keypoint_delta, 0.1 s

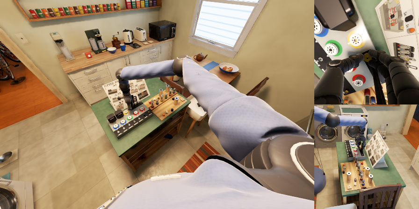R -249 787 640, 0 100 0, -20 0 98, 11, tips 0 -19 176, 15 14 177, -15 16 178. Base. Head -17 49. Camera 1716, 1 76 65, 100 -1 0

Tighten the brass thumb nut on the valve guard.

R500500500498499510503499488t500509497i500493498m500491497 B500500500
